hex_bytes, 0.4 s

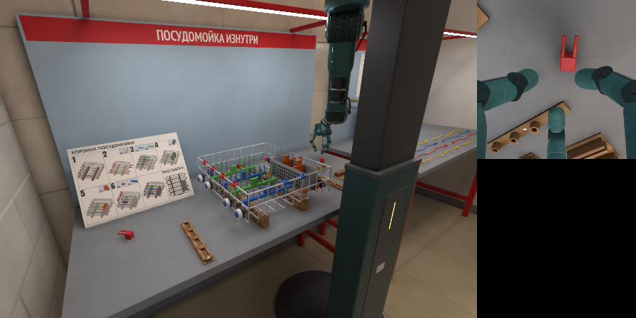R 465 427 1282, 0 100 0, 82 0 -57, 42, tips 0 -29 153, 25 15 153, -26 15 153. Base. Camera 505, -1 34 94, 100 4 0

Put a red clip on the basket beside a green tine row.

84389985E7EE80F823B75800800800800800800800800800800800800
